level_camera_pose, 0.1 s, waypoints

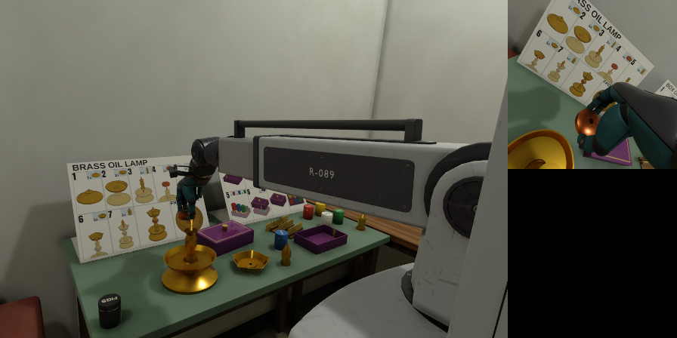R -177 337 851, -1 100 -1, -52 0 85, 45, tips 15 14 122, 24 74 123, 6 75 123, -8 28 65, -17 31 57. Base. Camera 493, 1 22 97, 100 -6 0
R456584463499600499448500585045t500500500i500500500m500500500r500500500l500500500 B500500500

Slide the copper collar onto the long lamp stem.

R458575455499600500463500593031t501514498i499492499m500494499l501499502
